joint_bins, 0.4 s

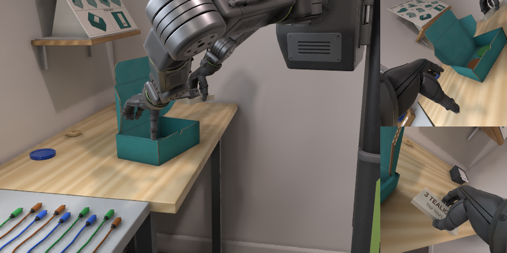R joints 91 55 -120 118 35 -67 103, 495 -242 900, 0 0 -100, 95 -32 0, 37, tips 13 12 104, 18 62 105, 3 61 105, -11 61 102, -23 56 92. L joints 82 77 -118 131 -4 -28 82, 435 206 923, 29 -17 -94, -82 47 -34, 81, tips 12 9 104, 18 -87 105, 3 -89 106, -10 -89 102, -24 -87 86. Torso joints 761. Base. Camera -136 1104 1221, 43 -86 -28, -90 -44 -3

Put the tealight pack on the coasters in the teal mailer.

128 121 124 147 117 145 102 69 128 128 128 128 128 128 128 128 128 128 127 127 128 128 128 128 128 128 128 128 128 128 255 128 128 128 128 128 128 128 128 128 128 128 128 128 128 128 128 128 128 128
